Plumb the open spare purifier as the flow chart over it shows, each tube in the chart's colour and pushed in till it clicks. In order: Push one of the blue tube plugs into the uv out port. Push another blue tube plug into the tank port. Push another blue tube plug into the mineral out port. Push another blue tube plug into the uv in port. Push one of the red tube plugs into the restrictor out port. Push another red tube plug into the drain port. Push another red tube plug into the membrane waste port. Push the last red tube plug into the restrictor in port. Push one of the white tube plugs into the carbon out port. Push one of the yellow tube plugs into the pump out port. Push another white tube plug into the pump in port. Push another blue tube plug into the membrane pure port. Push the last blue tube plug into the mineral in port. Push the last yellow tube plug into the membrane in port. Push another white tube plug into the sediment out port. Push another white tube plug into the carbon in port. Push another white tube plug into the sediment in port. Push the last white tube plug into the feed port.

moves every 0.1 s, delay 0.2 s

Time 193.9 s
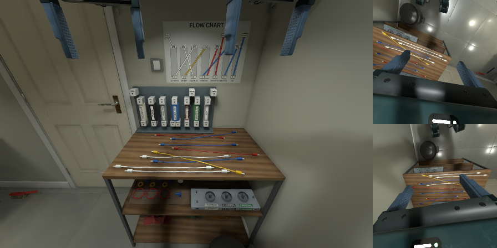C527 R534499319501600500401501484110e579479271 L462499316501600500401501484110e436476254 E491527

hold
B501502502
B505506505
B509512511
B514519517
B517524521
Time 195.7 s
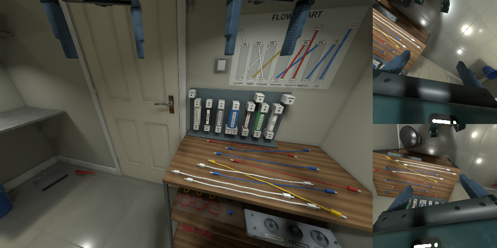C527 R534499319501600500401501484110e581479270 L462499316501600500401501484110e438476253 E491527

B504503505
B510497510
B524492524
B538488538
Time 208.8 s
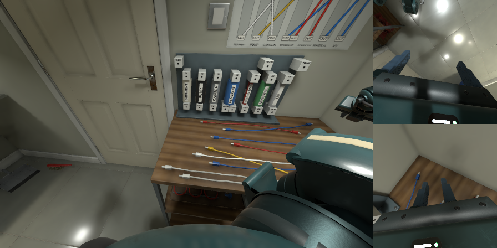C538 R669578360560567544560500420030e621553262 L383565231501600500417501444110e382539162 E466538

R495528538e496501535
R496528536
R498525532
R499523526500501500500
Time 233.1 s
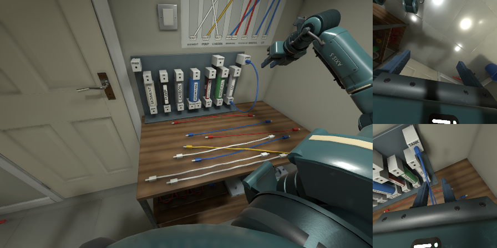C538 R591538401501565576600500499030e613544300 L383566231501600500417501444110e382539162 E466538

R522542471499517500500e510510465
R522543473499517500500e507509469
R522544474499516500500e505508471
R522544475499516501500e504506473
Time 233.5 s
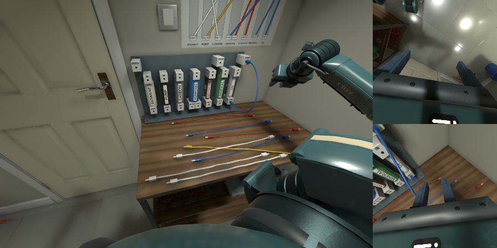C538 R600556387519566573597500475030e619549285 L383566231501600500417501444110e382539162 E466538

R522544476499517501500e502505479
R522545476499517500500e501504482
R521545477499516500500e501503484
R521547479499517500500e500505491
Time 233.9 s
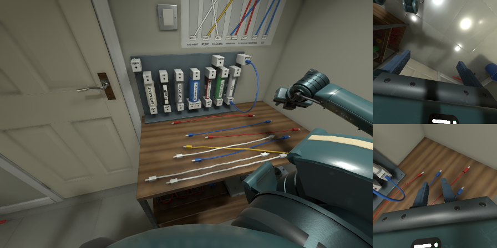C538 R611577375538566564586500449030e621552271 L383566231501600500417501444110e382539162 E466538

R520546484499517500500
R514540500500516501500
R507532517500514501500
R497518535500509500500
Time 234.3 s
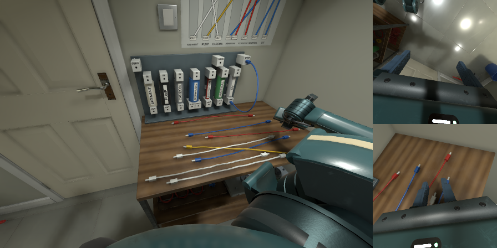C538 R619594368551567554573500432030e621554269 L383566231501600500417501444110e382539162 E466538

R490507545499504500500e489492553
R488502546e486493549
R489501540
R492501531
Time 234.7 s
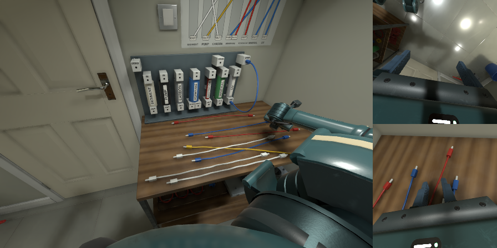C538 R618604383558567546563500422030e616551293 L383566231501600500417501444110e382539161 E466538

R494501521
R497500511
R498500504
hold
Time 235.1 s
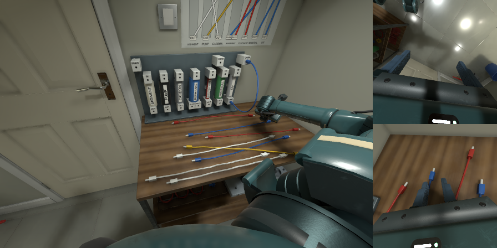C538 R615604395558567546563500422030e612548303 L383566231501600500417501444110e382539161 E466538

hold
R507505506501500500500
R514511512
R516518515
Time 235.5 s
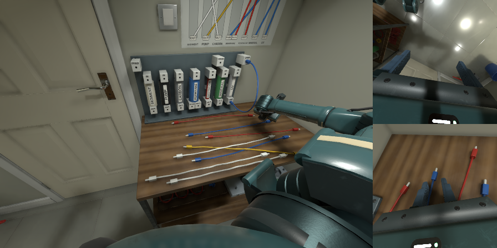C538 R615604395558567546563500422030e611547303 L383566231501600500417501444110e382539162 E466538

R514520514
R510518510
R506514505
R503507502501499500500
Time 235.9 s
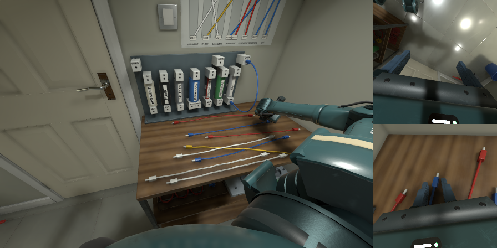C538 R621612401558567546563500422030e608545309 L383566231501600500417501444110e382539162 E466538

hold
R500500500500500500500
R500500500500500500470
hold
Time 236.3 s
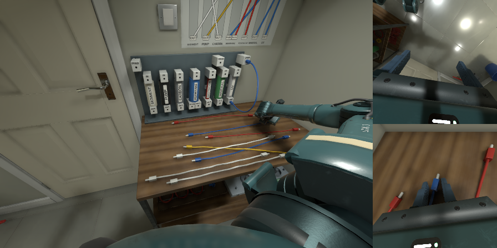C538 R622614402557567548563501423030e607545310 L383566231501600500417501444110e382539162 E466538

R500500500500500500500
hold
hold
hold
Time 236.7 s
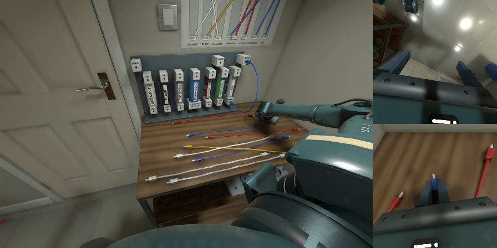C538 R622614402557567547563501422015e607545310 L383566231501600500417501444110e382539162 E466538

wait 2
R499494493
R497488484500499500500e513502481
R494484474500495500500e519502470
R490484468500491500500e521504459
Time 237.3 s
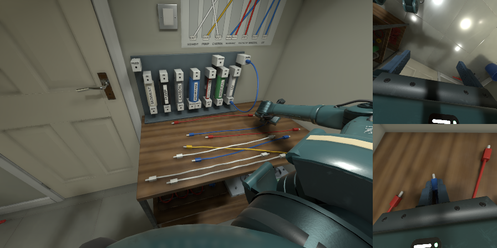C538 R622613400557567547563501422014e608546309 L383566231501600500417501444110e382539161 E466538

R482484466500487499500e520506454
R471485467500485500500e515505458
R461487472499483500500e510502467
R454488479499482500500e506501477
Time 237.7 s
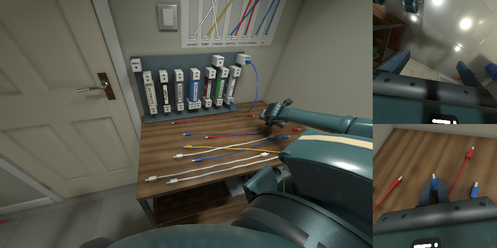C538 R614605385548567557576501435014e618548288 L383566231501600500417501444110e382539162 E466538

R451490486500482500500e502500489
R449491490500482500500e501500495
R448491493500482500500
R448491497500482500500
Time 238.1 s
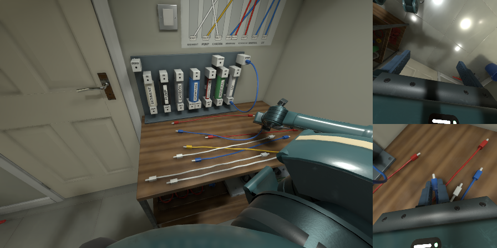C538 R593600377532567567590500457014e620548281 L383566231501600500417501444110e382539162 E466538

R448492505499482500500
R449493515499482500500
R456496527500482500500
R465499537500482500500
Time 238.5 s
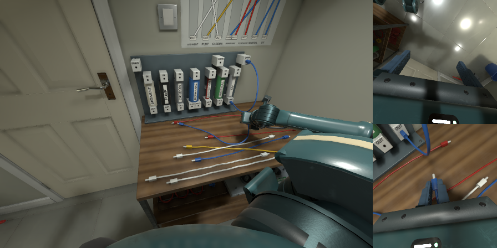C538 R571596379513567573598500482014e618546288 L383566231501600500417501444110e382539162 E466538

R475500544500482501500
R482501549500482501500
R487502549500483500500
R489502547501485500500
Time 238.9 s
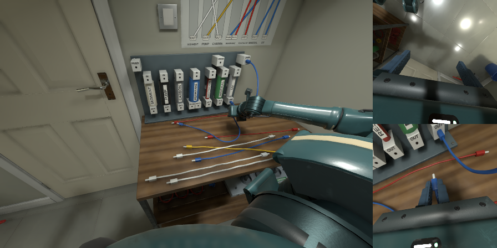C538 R560596394496567574600500506014e614545299 L383566231501600500417501444110e382539162 E466538

R491501542501490500500
R493501535500495500500
R495500526
R496500518
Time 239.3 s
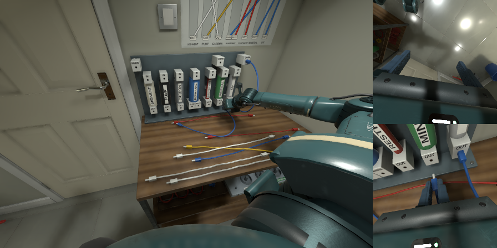C538 R555597413482567572597500525014e606544311 L383566231501600500417501444110e382539161 E466538

R498500509501500500500
R500500503
hold
hold
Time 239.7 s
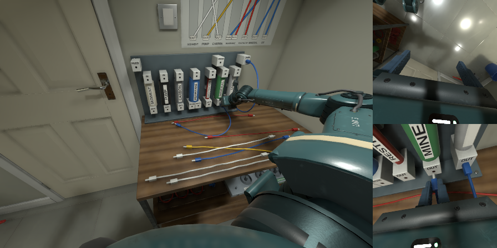C538 R553598420481567572597500526014e601543317 L383566231501600500417501444110e382539161 E466538

hold
hold
hold
hold
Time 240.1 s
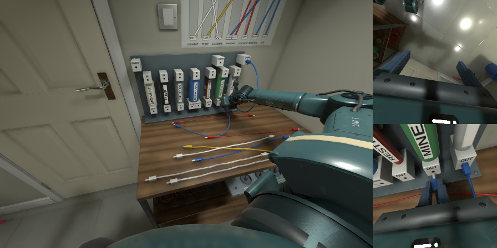C538 R554598420481567572597500525014e601543317 L383566231501600500417501444110e382539162 E466538

hold
hold
hold
R500500501
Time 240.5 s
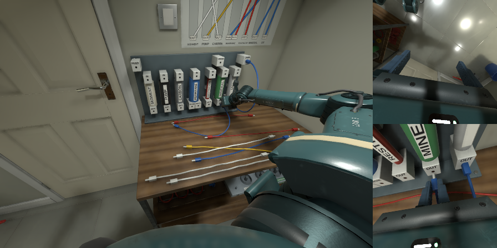C538 R554598420481567572597500525014e601543317 L383566231501600500417501444110e382539162 E466538

R500501502500499501500
R499501505
R498500507
R497500508
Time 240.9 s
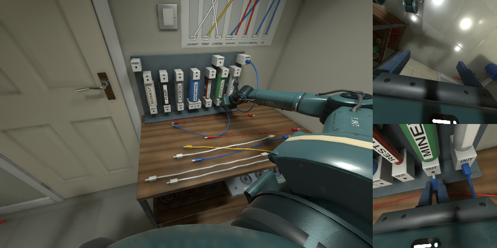C538 R554598420480567572597500526014e601544317 L383566231501600500417501444110e382539162 E466538

R497500509
hold
hold
Re499497502
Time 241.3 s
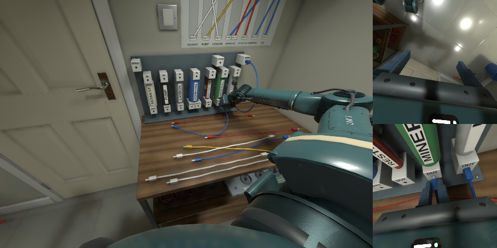C538 R553598423480567572597500526014e599544320 L383566231501600500417501444110e382539162 E466538

hold
hold
hold
R498500507501500500500
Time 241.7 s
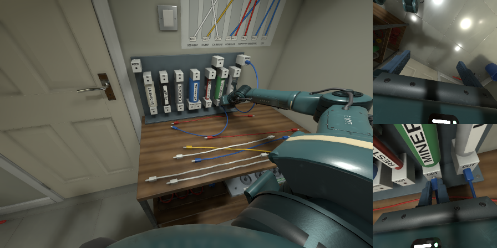C538 R553599423480567572597500526014e599544320 L383566231501600500417501444110e382539162 E466538

R497501511
R497501512
R497501512
R497501512
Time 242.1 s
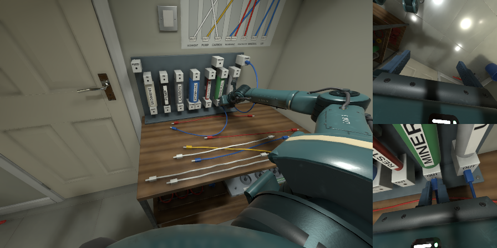C538 R552598425481567571597500526014e597544322 L383566231501600501417501444110e382539162 E466538

R497501510
R497500511
R497500512501500500500
hold
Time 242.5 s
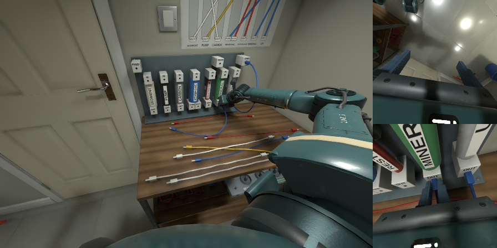C538 R552598426481568571597500526014e597544323 L383566231501600501417501444110e382539162 E466538

R496500513501500500500
R496499513
R496499514
R496499514502499501500
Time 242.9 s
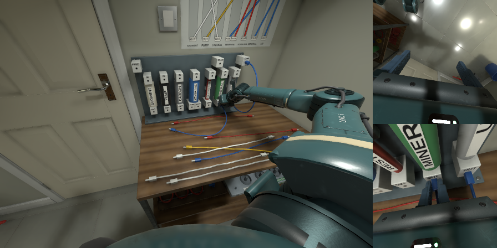C538 R552598426482570569597500526014e596544323 L383566231501600501417501444110e382539162 E466538

R496499513
R498500506504500501500
R500500498506500501500
R500500497
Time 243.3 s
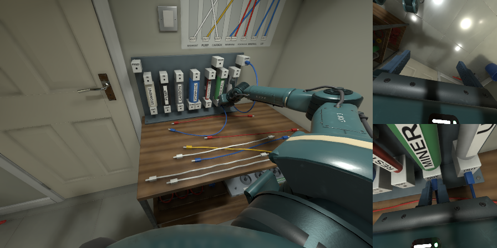C538 R552599426482571568597500526014e595543324 L383566231501600501417501444110e382539162 E466538

R500500497
hold
hold
hold
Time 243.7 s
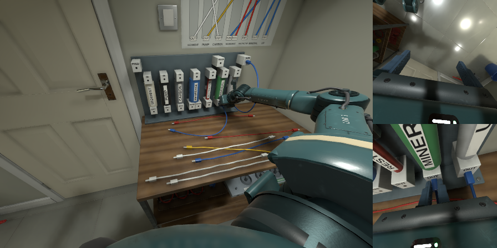C538 R553599425481567572597500526014e598544321 L383566231501600500417501444110e382539161 E466538

hold
hold
hold
hold
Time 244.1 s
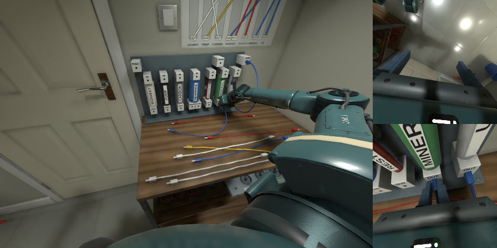C538 R552599425481567572597500526014e598544321 L383566231501600500417501444110e382539161 E466538

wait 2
R500500498500500500513
R501499498
R502492491
R503485482500499501500
R501481468501497501500
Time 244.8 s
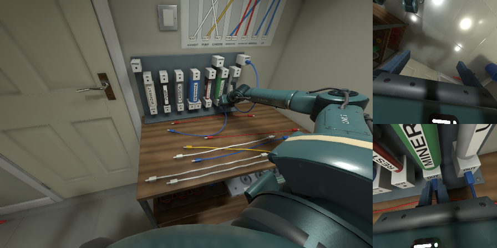C538 R552598425481567572597500526014e598544320 L383566231501600500417501444110e382539161 E466538

R495483459501494500500
R477496462500489500500
R461502463499484500500
R452505464500482500500
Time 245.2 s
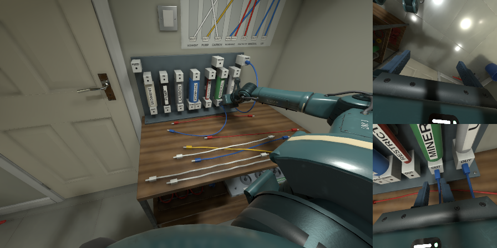C538 R551592412476566571595500532027e606543311 L383566231501600500417501444110e382539161 E466538

R451506467500483500500
R450507468499483500500
R449506470500482500500
R449508470500482500500
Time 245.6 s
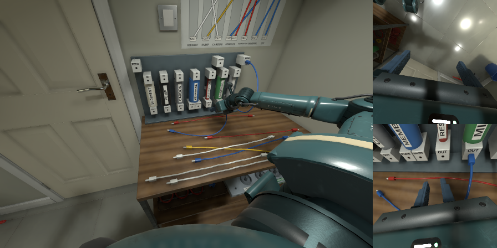C538 R531594397459567563584500554027e606543311 L383566231501600500417501444110e382539161 E466538

R449509471500483500500
R449509471500483500500e484499519 Le500501500
R450510472500483500500
R455510477500485500500
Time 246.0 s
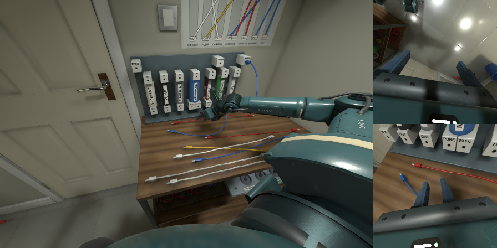C538 R509598384445567550567500574027e600544318 L383566231500600500417501444110e382539161 E466538

R461514480499487500500
R472513489500492500500
R481512495500496500500
R491507498
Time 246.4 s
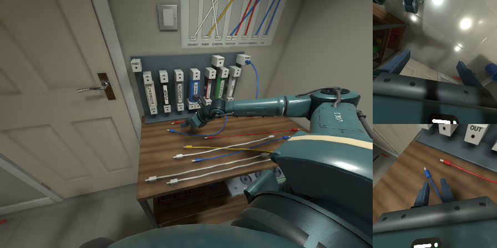C538 R493601375436567539552500585027e594543324 L383566231501600500417501444110e382539161 E466538

hold
R500500500
hold
R499501501
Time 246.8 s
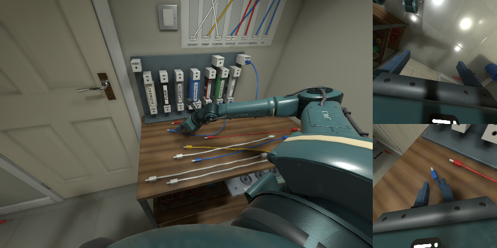C538 R488605373435567536549500587027e590544327 L383566231501600500417501444110e382539161 E466538

R492505505500499500500
R484511509e482499513
R479517510500499500500
R480519510500499500500
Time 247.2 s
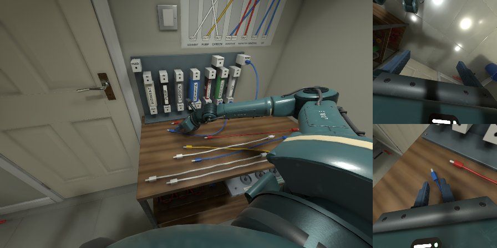C538 R486606375435567536548500588027e589545329 L383566231501600500417501444110e382539162 E466538

R487518507
R493513504
R497507502
hold
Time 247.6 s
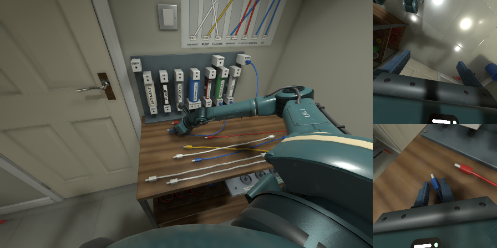C538 R478614378434567535547500588027e578547334 L383566231501600500417501444110e382539161 E466538

hold
R500500500500500500473
hold
hold
hold
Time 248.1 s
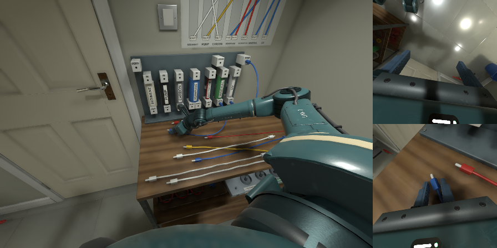C538 R478615379434567535547500588019e578547335 L383566231501600500417501444110e382539162 E466538

hold
hold
R505491501
R511481502
R520473504500503500500
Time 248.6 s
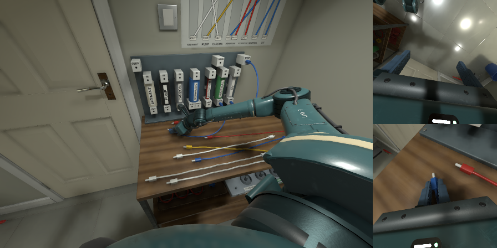C538 R478615378434567535547500588016e579546334 L383566231501600500417501444110e382539161 E466538

R527470507500506500500
R535468510500509500500
R541468512500511500500
R543469513500511500500
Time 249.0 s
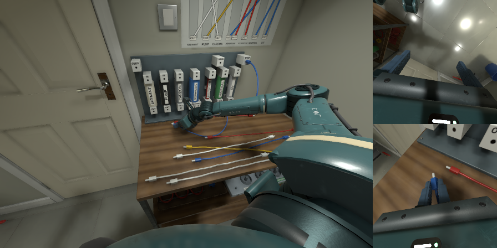C538 R488603381437567539552500585016e589543328 L383566231501600500417501444110e382539162 E466538

R544470514500511500500
R544471514500511500500
R546472515500511500500
R546474515500511500500
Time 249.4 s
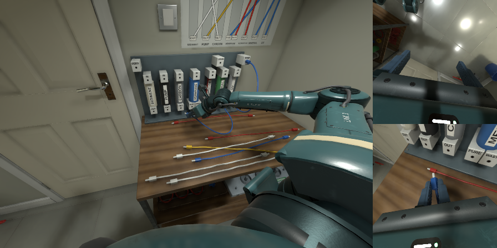C538 R506590387444567549566500575016e601542318 L383566231501600500417501444110e382539162 E466538

R546474516500511500500
R547474516500511500500
R546474515500511500500
R547474516500512500500e508505487
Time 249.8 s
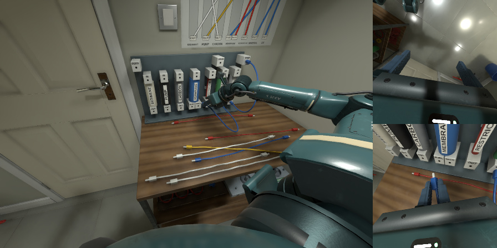C538 R526578394452567557577500564016e608543310 L383566231501600500417501444110e382539162 E466538

R546475516500512500500e505505491
R547474517500511500500e503503493
R547474517500511499500e501501497
R546475517500511499500e500500500
